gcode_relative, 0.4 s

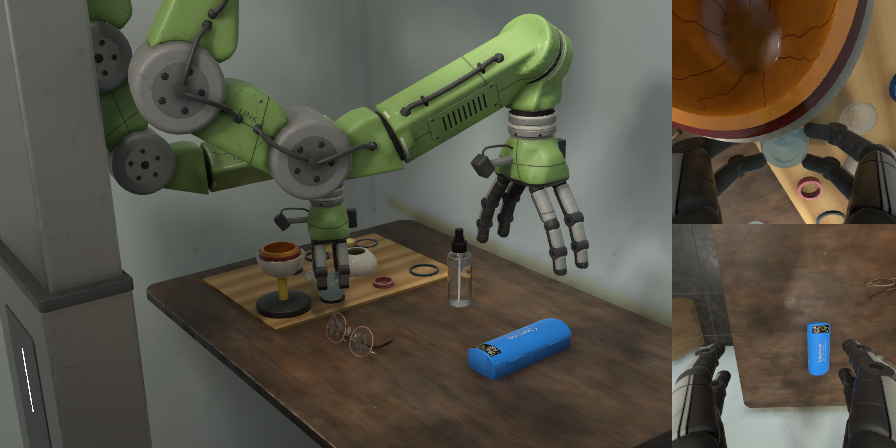R 420 -298 228, 0 0 -100, 0 100 0, 126, tips 18 -74 147, 18 74 147, -18 74 147, -18 -74 147. L 379 156 35, 0 0 -100, 44 90 0, 36, tips 19 27 131, 18 -25 130, -18 -26 130, -18 27 131. Base. Camera -396 -1189 679, 48 82 -33, 85 -52 -5

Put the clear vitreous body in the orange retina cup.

T2 G91 G1 X0.0 Y0.3 Z60.4 A0.0 B0.0 C0.0 S20.7
